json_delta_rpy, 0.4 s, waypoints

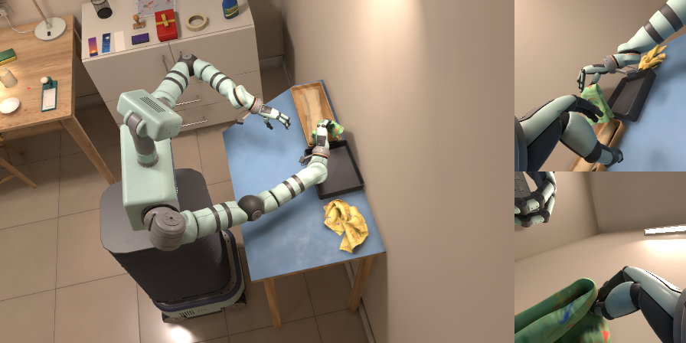R 691 134 183, 55 79 -29, 0 35 94, 0, tips 12 29 106, 17 43 106, 3 41 106. L 517 199 133, 31 -15 -94, -85 40 -34, 58, tips 13 -4 104, 18 -74 105, 3 -74 105. Base. Camera 353 -902 1616, 2 53 -85, 98 -19 -9

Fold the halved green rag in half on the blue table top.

{"right": {"position": {"x": 0.8, "y": -5.8, "z": -23.2}, "rotation": {"roll": 0.0, "pitch": -0.1, "yaw": 0.2}, "thumb": {"thumb_x": 1.3, "thumb_y": 14.6, "thumb_z": -4.7}, "index": {"index_x": -0.5, "index_y": -8.6, "index_z": -2.9}, "middle": {"middle_x": 0.9, "middle_y": -5.4, "middle_z": -2.5}}, "left": {"position": {"x": -0.4, "y": 0.4, "z": 0.4}, "rotation": {"roll": 0.1, "pitch": -0.1, "yaw": 0.0}, "thumb": {"thumb_x": -0.8, "thumb_y": -0.1, "thumb_z": 0.0}, "index": {"index_x": 0.0, "index_y": -0.2, "index_z": 0.0}, "middle": {"middle_x": 0.0, "middle_y": -0.2, "middle_z": 0.0}}, "base": {"forward": 0.0, "left": 0.4, "turn_left": 0.0}}
